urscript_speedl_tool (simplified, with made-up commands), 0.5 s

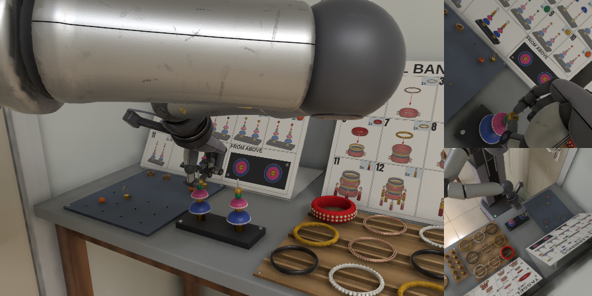R -46 263 649, -12 99 7, 54 0 84, 4, tips 14 26 91, 15 49 92, 6 37 54, -9 36 48. Base. Camera 1143, -1 29 96, 100 3 0

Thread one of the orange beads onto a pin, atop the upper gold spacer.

speedl(in_tool([0.117, -0.016, -0.002, -0.01, 0.01, 0.09]), a=5)
rq_move(219)
set_thumb([0.000, -0.008, 0.000])
set_index([-0.002, 0.012, 0.000])
set_middle([0.000, 0.000, 0.011])
set_ring([0.000, -0.002, 0.010])
set_base([0.000, 0.000, 0.000])
